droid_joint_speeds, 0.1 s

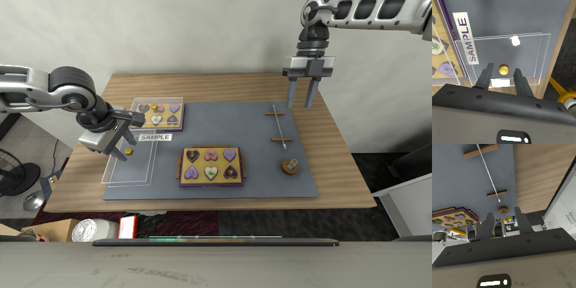R joints 99 30 -119 64 -58 98 -153, 459 -239 135, -50 -1 -86, 1 -100 0, 44. L joints 101 62 -123 124 -99 68 -42, 344 252 71, 0 1 -100, -97 25 1, 44. Torso joints 439. Base. Head 0 58. Camera 109 0 478, 53 0 -85, 0 -100 0

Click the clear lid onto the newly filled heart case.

[-0.01, 0.00, 0.00, -0.01, 0.00, 0.00, -0.01, 0.60, -0.06, -0.03, -0.02, -0.05, -0.04, -0.05, 0.00, 0.60, 0.000, 0.000, 0.000, 0.00, 0.00, 0.00]
